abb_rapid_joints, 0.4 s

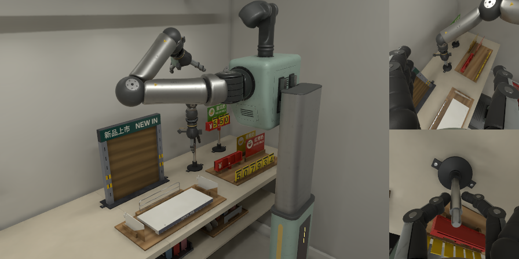R joints 85 13 -132 57 -51 18 -159, 622 -188 130, -3 -1 -100, 52 -85 0, 16, tips 0 -14 145, 23 102 129, 0 19 146, -23 102 129. L joints 88 64 -40 140 -63 17 -153, 416 73 682, 37 -77 -52, -92 -40 -6, 126, tips 0 76 145, 23 -74 147, 0 -74 147, -23 -74 147. Torso joints 942. Base. Camera -582 1177 898, 62 -71 -33, -76 -65 -2
T_ROB_R: MoveAbsJ [84.6,12.7,-132.0,56.7,-50.8,17.9,-159.2], vmax, fine, tool0;
T_ROB_R: g_MoveTo 16.3;
T_ROB_R: Set_thumb [0.0,-14.5,144.6];
T_ROB_R: Set_index [23.0,102.1,129.1];
T_ROB_R: Set_middle [0.0,19.5,146.3];
T_ROB_R: Set_ring [-23.0,102.1,129.1];
T_ROB_L: MoveAbsJ [88.5,63.8,-39.5,140.4,-63.4,17.5,-153.1], vmax, fine, tool0;
T_ROB_L: g_MoveTo 126.1;
T_ROB_L: Set_thumb [0.0,75.8,144.9];
T_ROB_L: Set_index [23.0,-74.1,146.5];
T_ROB_L: Set_middle [0.0,-74.1,146.5];
T_ROB_L: Set_ring [-23.0,-74.1,146.5];
Set_torso [942.2];
Set_base [0.0,0.0,0.0];

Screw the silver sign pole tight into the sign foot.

T_ROB_R: MoveAbsJ [84.5,13.0,-131.9,57.0,-50.7,17.7,-159.2], vmax, fine, tool0;
T_ROB_R: g_MoveTo 0.0;
T_ROB_R: Set_thumb [0.0,5.1,134.5];
T_ROB_R: Set_index [23.0,96.6,134.0];
T_ROB_R: Set_middle [0.0,-12.1,130.7];
T_ROB_R: Set_ring [-23.0,96.0,134.2];
T_ROB_L: MoveAbsJ [88.5,63.7,-39.5,140.4,-63.4,17.5,-153.1], vmax, fine, tool0;
Set_base [-0.1,-0.1,0.0];
